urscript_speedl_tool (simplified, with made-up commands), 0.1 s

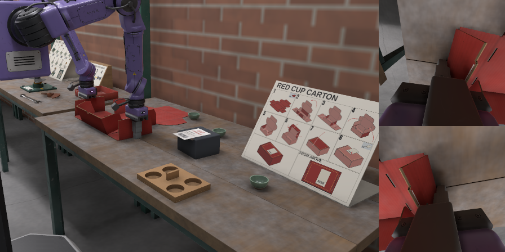R -203 497 1402, 0 100 0, 64 0 -77, 0. L -491 497 1750, 0 100 0, 64 0 -77, 0. Base. Camera 509, 1 31 95, 100 -2 0

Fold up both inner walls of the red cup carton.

right: speedl(in_tool([0.002, -0.012, -0.021, 0.00, 0.00, 0.00]), a=5)
right: rq_move(255)
left: speedl(in_tool([0.000, 0.012, -0.015, 0.00, 0.00, 0.00]), a=5)
left: rq_move(255)
set_base([0.000, 0.000, 0.00])
